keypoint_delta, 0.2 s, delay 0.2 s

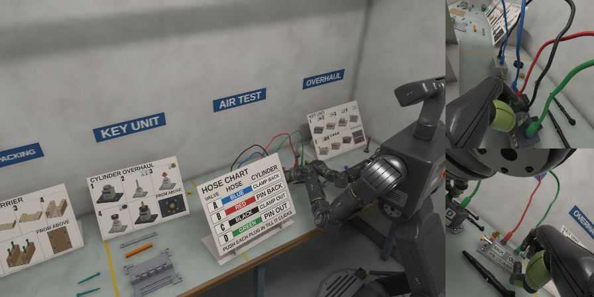R 430 993 1333, -30 72 63, -39 -69 60, 12, tips 18 28 107, 17 66 108, 6 44 74, -10 40 66, -22 39 59. L 219 982 1289, -34 56 76, 92 1 40, 0, tips 15 -37 123, 16 -55 125, 7 -45 62, -10 -43 56, -22 -42 51. Base. Camera 1055, -2 52 85, 100 5 0

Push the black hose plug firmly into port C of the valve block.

R500500499498496503501502498t500500500i500500500m500500500r500500500l500500500 L499494500501500500501500500t503468484i507533481m500500500r500500500l501501501 B500500500
